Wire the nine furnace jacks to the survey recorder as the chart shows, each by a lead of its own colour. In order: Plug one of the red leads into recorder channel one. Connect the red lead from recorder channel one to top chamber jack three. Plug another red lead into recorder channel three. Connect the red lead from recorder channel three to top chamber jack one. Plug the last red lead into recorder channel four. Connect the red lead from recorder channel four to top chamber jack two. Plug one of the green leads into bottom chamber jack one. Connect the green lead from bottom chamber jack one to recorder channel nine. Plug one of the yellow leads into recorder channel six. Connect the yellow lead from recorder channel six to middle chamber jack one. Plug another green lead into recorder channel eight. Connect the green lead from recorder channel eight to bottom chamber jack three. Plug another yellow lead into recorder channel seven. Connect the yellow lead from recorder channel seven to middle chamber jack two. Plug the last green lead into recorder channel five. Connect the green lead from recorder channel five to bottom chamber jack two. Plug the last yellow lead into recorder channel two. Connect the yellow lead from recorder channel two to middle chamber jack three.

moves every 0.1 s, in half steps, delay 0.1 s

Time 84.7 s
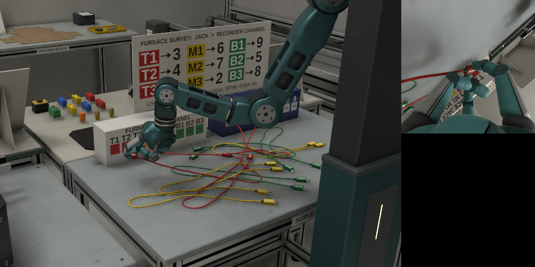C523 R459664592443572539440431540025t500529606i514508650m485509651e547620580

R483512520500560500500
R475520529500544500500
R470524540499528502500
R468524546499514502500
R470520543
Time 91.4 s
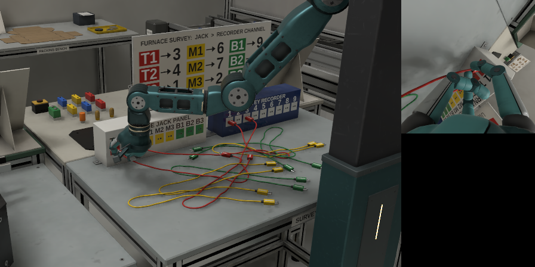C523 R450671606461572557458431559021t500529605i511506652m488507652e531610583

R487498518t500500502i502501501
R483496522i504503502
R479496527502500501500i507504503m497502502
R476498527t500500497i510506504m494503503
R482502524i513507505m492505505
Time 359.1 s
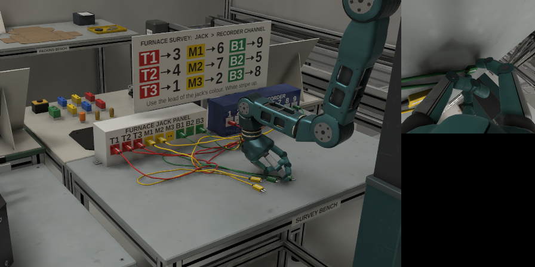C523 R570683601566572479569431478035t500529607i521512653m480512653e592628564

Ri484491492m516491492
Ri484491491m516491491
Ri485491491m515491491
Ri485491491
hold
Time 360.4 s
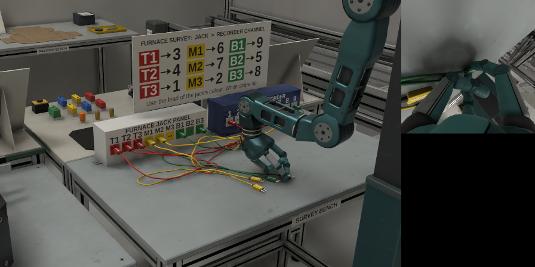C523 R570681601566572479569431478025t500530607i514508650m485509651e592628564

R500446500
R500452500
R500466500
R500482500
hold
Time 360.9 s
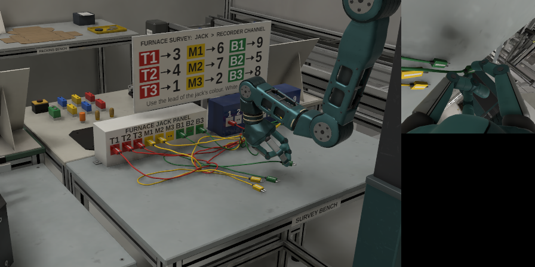C523 R570669601566572480569431478025t500530607i514508650m485509651e592627564

hold
hold
hold
R501496508500492500500
R501492520503480500500
R503488537504464501500
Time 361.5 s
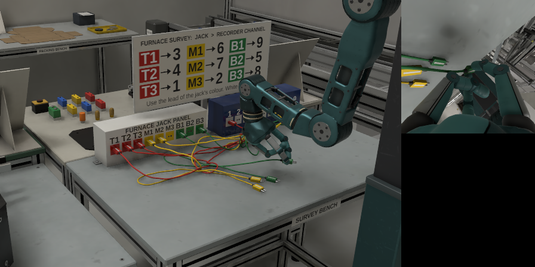C523 R570669602567572482569431481025t500530607i514508650m485509651e591627565

R506484551504450501500
R507480562506440500500
R509478566506434500500
R510480567506432500500
R513482570505432497500
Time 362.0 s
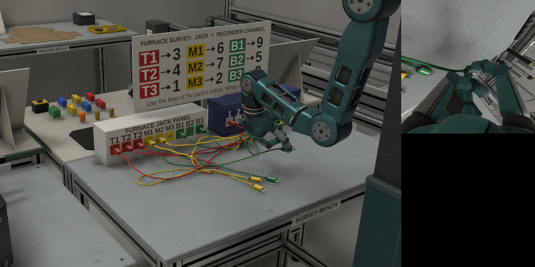C523 R572664617567572518572431512025t500529607i514508650m485509651e592627564

R515484571505432497500
R515488571504430495500
R515490571504430495500
R514494573502430494500
R515496574502430494500
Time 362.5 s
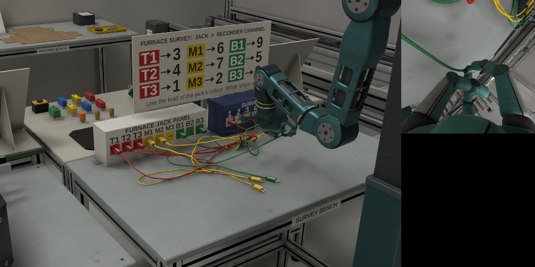C523 R575661637545569556551428548025t500530607i514508650m485509651e596628563

R517500575502430494500
R518502577501432493500
R518504577500432494500
R518506580500430494500
R518508580500430494500
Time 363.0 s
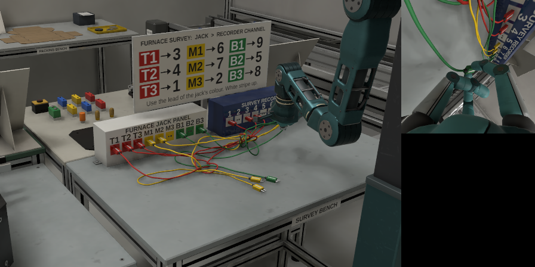C523 R579661657508568573511427567025t500530607i514508650m485509651e598627568

R519510582497430495500
R519512582494432495500
R513516583494436495500
R506518579494444498500
R491520572496460499500
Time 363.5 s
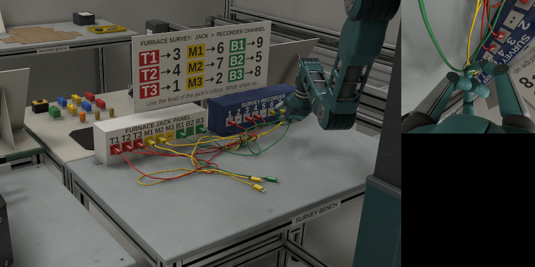C523 R582665678469571564469429563025t500529607i514508650m485509651e600621590

R480522562498476499500
R473524553500488497500
R470520543
R477512530
R487506518
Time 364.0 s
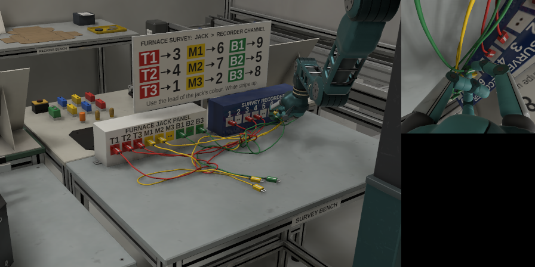C523 R576670692460572557458431558025t500529607i514508650m485509651e598612604

hold
R499500502
hold
hold
hold
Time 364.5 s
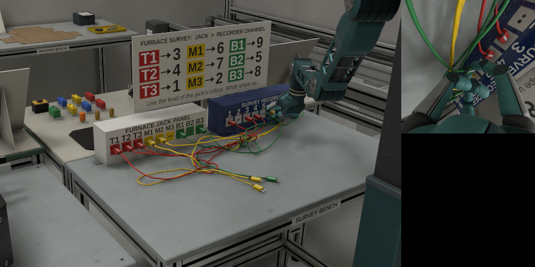C523 R575671693460572557458431559025t500530607i514508650m485509651e597612605

hold
hold
R497498503
R493498508
R488498514
R486498517
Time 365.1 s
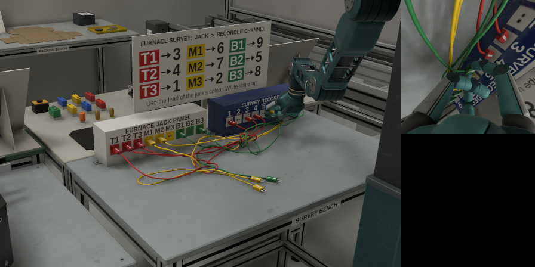C523 R574670694460572557458431559025t500530607i514508650m485509651e597610607

R486498517
R487500515
R487502515
R490502515
R490500515
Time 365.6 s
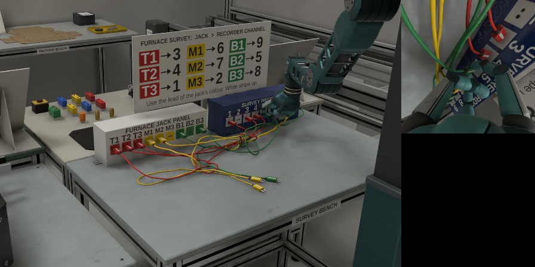C523 R571671698461572557458431559025t500529607i514508650m485509651e595606611

R491502513
hold
hold
hold
hold
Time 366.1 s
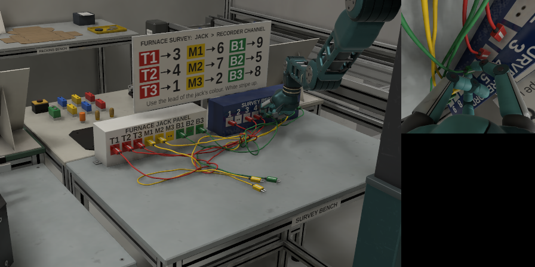C523 R571671699460572557458431559025t500530607i513508649m485509650e595605612

Ri502501499m498501499
Ri507504499m493504499
Ri507504499m493504499
Ri507504498m493504498
Ri507504502m495503502
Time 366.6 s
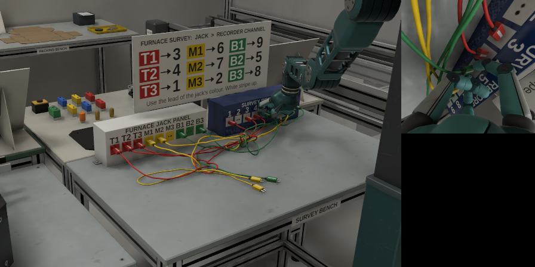C523 R570671700460572557458431558033t500530607i518511648m480512649e594605613

Ri503502504m499501503
Ri499499503m503498503
Ri495497502m506497502
Ri495497502m504498502
Ri500500502m500500501
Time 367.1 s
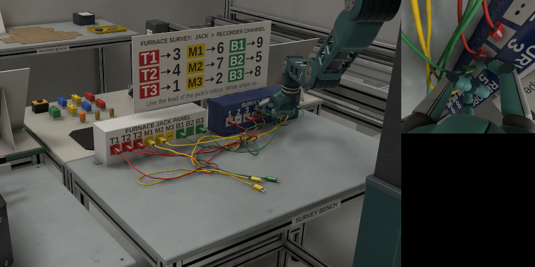C523 R570671700460572557458431559036t500530607i521512651m479512652e594605613

Ri502501501m497501500
Ri503502500m495503499
Ri505503499m493504499
R504500495i507504498m492505498
R508500488i507504498m493504500
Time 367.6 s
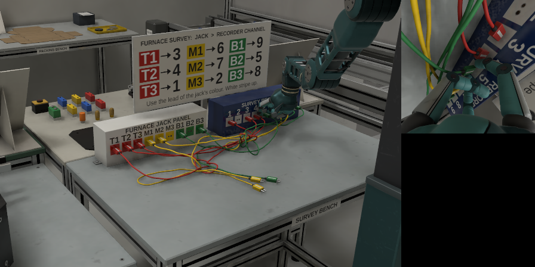C523 R570671700460572557458431558037t500530607i522513652m477513651e594605613

R517502478499500502500i506503500m495503502
R522502472i504502502m498501503
R521500473i500500503m503498503
R514500481i495497502m506497502
R507500492i494497502m505497501
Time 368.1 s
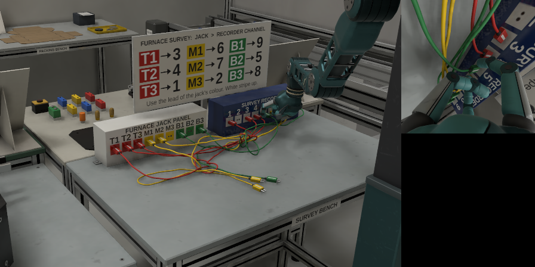C523 R574671694460572557459431559040t500530607i525514652m477513653e597611606

Ri497499501m501499500
R499500502m498501499
Ri501501499
Ri491495500m508495500
Ri491495500
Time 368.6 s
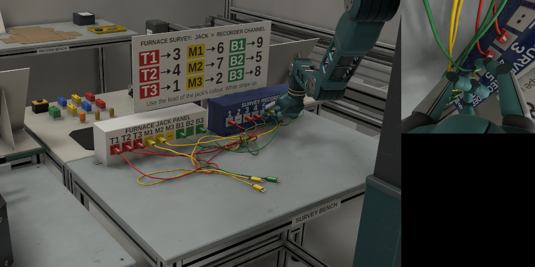C523 R575671694460572557459431559035t500530607i521512653m479512652e597611606

hold
hold
hold
hold
Ri499499499m501499499
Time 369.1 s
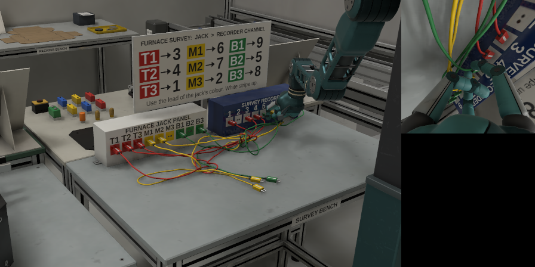C523 R575671694460572557459431559023t500530607i513507653m487507653e597611606

Rm502499498
Ri498499498
Rt500500499i500500499m501500500
Ri501500500m499501501
Rt500500501i501501501
Rt500500501
hold
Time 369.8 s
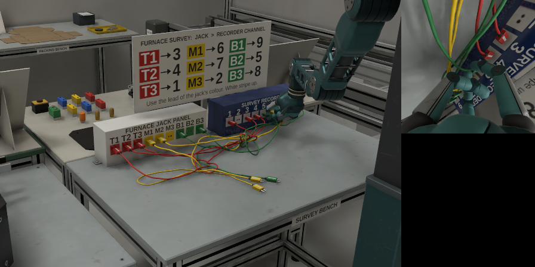C523 R575671694460572557459431559021t500529607i512507652m488507652e597611606

R497500503t500499497
R495498506
R492498512
R487498518i502501502
R482498524i504502503m498501502
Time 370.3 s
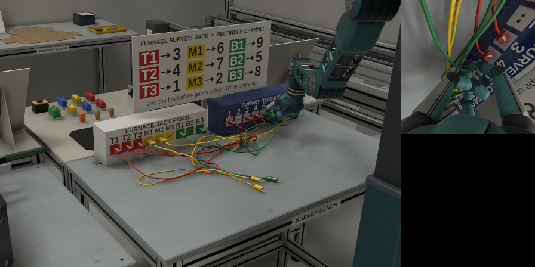C523 R574671694460573556458431560017t500529604i509505651m490506651e597610608

R479496527t500501501i507504505m495503504
R478496529i510506505m493504504
R481498525t500501502i513507506m490506505
R479498527i515509506m487507506
hold
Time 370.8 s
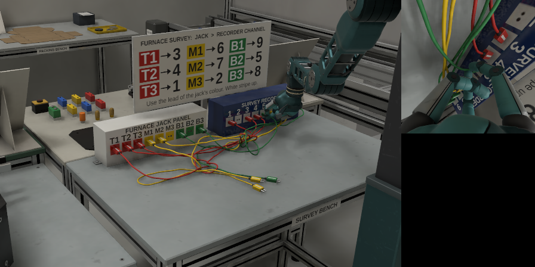C523 R573671695461573556458432560018t500530606i509505651m491505651e596608610

hold
R483498522
R487498518
R495492506
R501486493502500501500
R507474477502506501500t500499499i501501500m498501500
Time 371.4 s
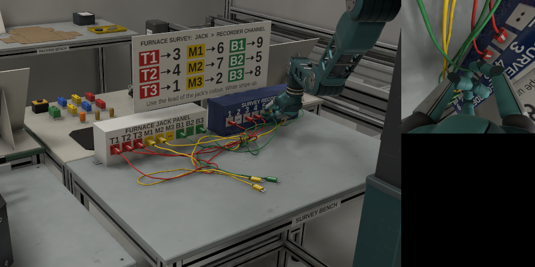C523 R574670695460573556458431560024t500530606i515509654m488507653e596610607

R511466457504516501500t500499500m500500498
R505466433504532501500t500500501m504498497
R496470417505548504500
R485478410505562504500
R479486408505568504500
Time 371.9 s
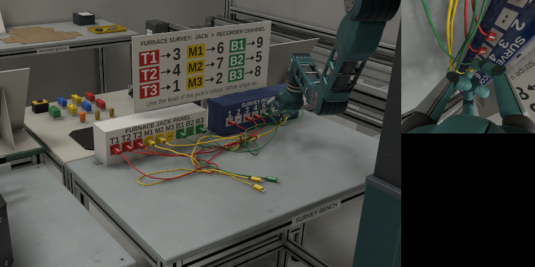C523 R575662681475570567476429566023t500530607i513507653m487507652e596622587

R472488410505572504500
R472490410503572505500
R475490412500572506500t500500499
R477492414500572506500
R477496417500572506500
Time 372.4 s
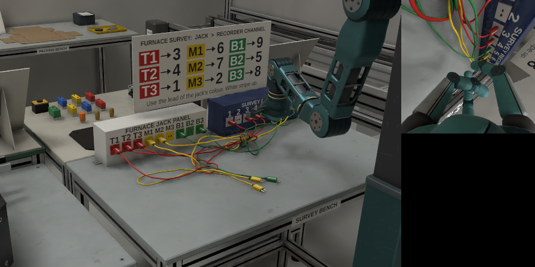C523 R570659660514568572517427566023t500530607i513507653m488507652e593626574

R476498418499572507500
R479500421498572506500
R479502421498572506500
R480506422496574505500
R480508422495574506500t500500499
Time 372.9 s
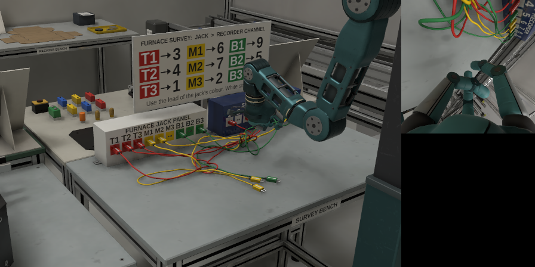C523 R565659636553570547559429539022t500529606i513507653m488507652e587626570

R482510423495572506500t500499498
R485514423496572505500
R486518422495572503500t500499500
R486518424493572502500t500500501
R488520426492572501500
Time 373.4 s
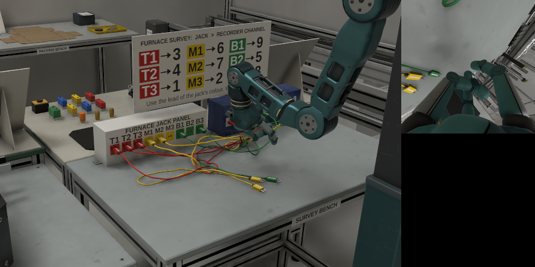C523 R561662615568573504573432498022t500529605i513507653m488507652e583625571

R489524430493568499500t500501502
R493530441494556498500
R494534455496542499500
R497532473497524500500
R499526489499512502500t500500498
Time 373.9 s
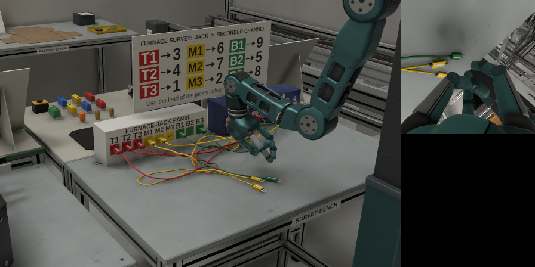C523 R558670599562572468564430467022t500529607i513507653m488507652e584625570

R500514497
hold
R500500500
Rt500500501
Ri509505500m491505500
Rt500500502
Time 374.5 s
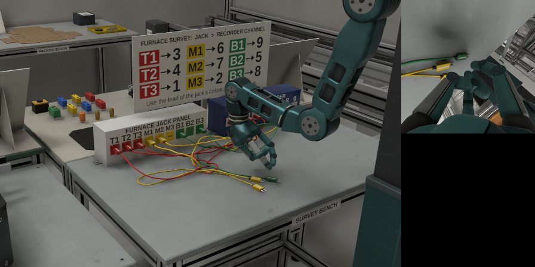C523 R558672598560572466563431465022t500530605i513507653m488507652e585625569

Rt500500501m492505500
hold
Rt500500498
hold
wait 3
Rt500500501
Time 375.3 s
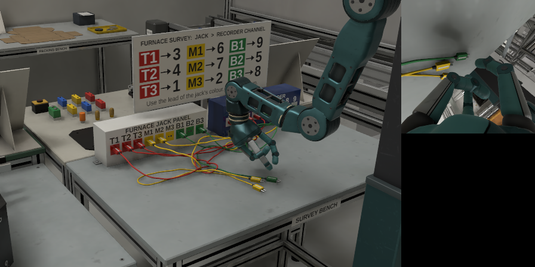C523 R558672599560572466563431465037t500530606i522512653m478513652e585625569

Rt500500502
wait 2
R501510498500494500500
R501520498501486498500
R501532496501478498500
R501538496501474498500
R501538496500482500500
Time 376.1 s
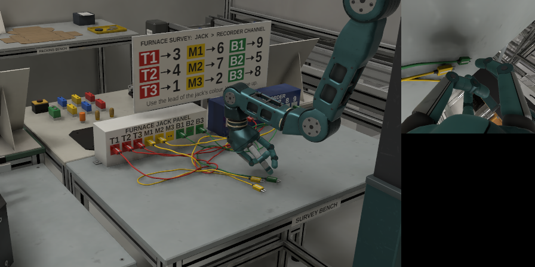C523 R558677598564572473566430472037t500530607i522512653m478513652e585626568

R501532498500490500500
R501522498
R500514500
R500506500
hold
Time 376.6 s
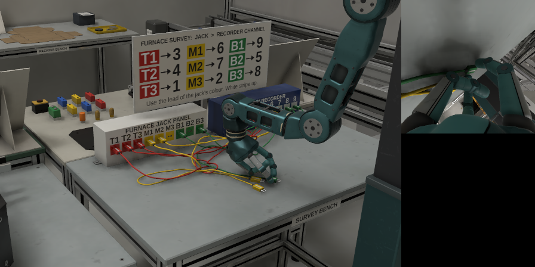C523 R559683598566572478568430477037t500530607i522512653m478513652e585626567

hold
hold
Ri491495500m508496501
Ri484491493m515492494
Ri484491492m516491492
Ri484491491m516491491
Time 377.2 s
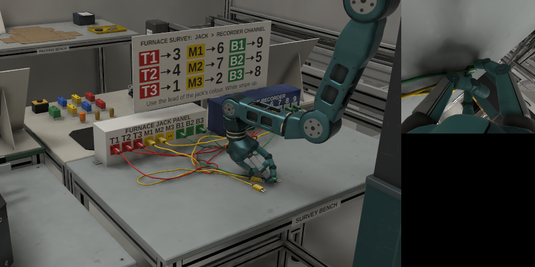C523 R559683598566572478568430477026t500530607i515509651m485509651e585626567

Ri485491491m515491491
Rm515491491
hold
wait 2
R500498500
R500492500
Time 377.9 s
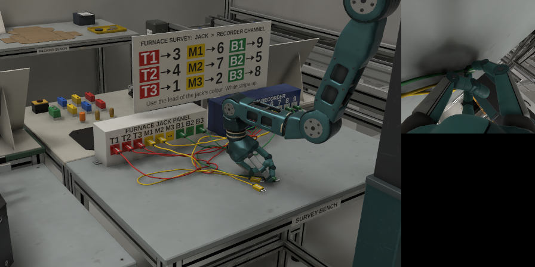C523 R559683598566572478568430476025t500530607i515508651m486508650e585626567

R500480500
R499468502
R500454500
R500446500
R500452500
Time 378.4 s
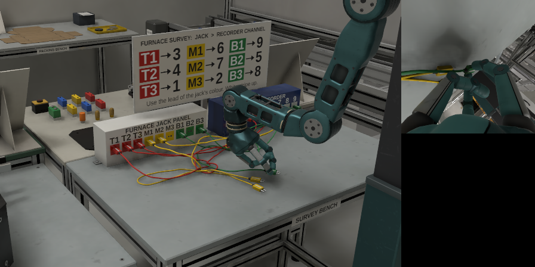C523 R559674598566572478568431476025t500530607i515508651m486508650e585626567

R500464500
R500482500
hold
hold
hold
hold
